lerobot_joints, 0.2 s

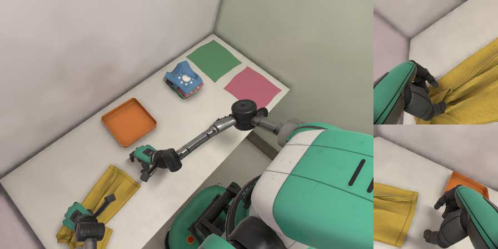R joints 63 13 -86 96 18 -71 95, 473 137 98, 7 30 -95, 100 -1 8, 29, tips 15 16 124, 15 78 125, 7 43 74, -10 40 66, -22 39 60. L joints 43 82 -63 111 41 -46 62, 468 389 75, -1 -1 -100, -97 -23 1, 18, tips 15 -24 124, 15 -70 125, 7 -44 75, -10 -40 66, -21 -39 59. Torso joints 278. Base. Camera 204 251 992, 26 -39 -88, -72 -69 10
{"right_j1.pos": 63.5, "right_j2.pos": 12.7, "right_j3.pos": -85.9, "right_j4.pos": 96.1, "right_j5.pos": 17.9, "right_j6.pos": -71.4, "right_j7.pos": 95.2, "right_grip.pos": 30, "right_thumb_x.pos": 15.3, "right_thumb_y.pos": 16.2, "right_thumb_z.pos": 124.3, "right_index_x.pos": 15.2, "right_index_y.pos": 77.6, "right_index_z.pos": 125.4, "right_middle_x.pos": 6.6, "right_middle_y.pos": 43.2, "right_middle_z.pos": 74.2, "right_ring_x.pos": -10.0, "right_ring_y.pos": 40.4, "right_ring_z.pos": 65.7, "right_little_x.pos": -21.6, "right_little_y.pos": 39.3, "right_little_z.pos": 59.6, "left_j1.pos": 42.8, "left_j2.pos": 82.3, "left_j3.pos": -62.9, "left_j4.pos": 110.8, "left_j5.pos": 40.9, "left_j6.pos": -46.2, "left_j7.pos": 62.2, "left_grip.pos": 19, "left_thumb_x.pos": 15.2, "left_thumb_y.pos": -23.7, "left_thumb_z.pos": 124.5, "left_index_x.pos": 15.3, "left_index_y.pos": -70.0, "left_index_z.pos": 125.2, "left_middle_x.pos": 6.7, "left_middle_y.pos": -43.6, "left_middle_z.pos": 74.5, "left_ring_x.pos": -9.9, "left_ring_y.pos": -40.0, "left_ring_z.pos": 66.0, "left_little_x.pos": -20.9, "left_little_y.pos": -39.4, "left_little_z.pos": 59.2, "t1.pos": 278.0, "forward.pos": 0.0, "left.pos": 0.0, "turn_left.pos": 0.0}

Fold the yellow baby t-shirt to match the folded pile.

{"right_j1.pos": 63.5, "right_j2.pos": 12.7, "right_j3.pos": -85.9, "right_j4.pos": 96.1, "right_j5.pos": 17.9, "right_j6.pos": -71.3, "right_j7.pos": 95.2, "right_grip.pos": 30, "right_thumb_x.pos": 15.4, "right_thumb_y.pos": 16.1, "right_thumb_z.pos": 124.3, "right_index_x.pos": 15.4, "right_index_y.pos": 77.2, "right_index_z.pos": 125.6, "right_middle_x.pos": 6.6, "right_middle_y.pos": 43.3, "right_middle_z.pos": 73.9, "right_ring_x.pos": -10.0, "right_ring_y.pos": 40.4, "right_ring_z.pos": 65.3, "right_little_x.pos": -21.3, "right_little_y.pos": 39.3, "right_little_z.pos": 59.3, "left_j1.pos": 41.7, "left_j2.pos": 79.5, "left_j3.pos": -63.2, "left_j4.pos": 109.1, "left_j5.pos": 36.2, "left_j6.pos": -48.7, "left_j7.pos": 68.0, "left_grip.pos": 13, "left_thumb_x.pos": 15.3, "left_thumb_y.pos": -29.1, "left_thumb_z.pos": 123.8, "left_index_x.pos": 15.4, "left_index_y.pos": -66.1, "left_index_z.pos": 124.6, "left_middle_x.pos": 6.7, "left_middle_y.pos": -43.6, "left_middle_z.pos": 73.5, "left_ring_x.pos": -9.9, "left_ring_y.pos": -40.8, "left_ring_z.pos": 66.0, "left_little_x.pos": -21.4, "left_little_y.pos": -39.5, "left_little_z.pos": 59.4, "t1.pos": 278.0, "forward.pos": 0.0, "left.pos": 0.0, "turn_left.pos": 0.0}
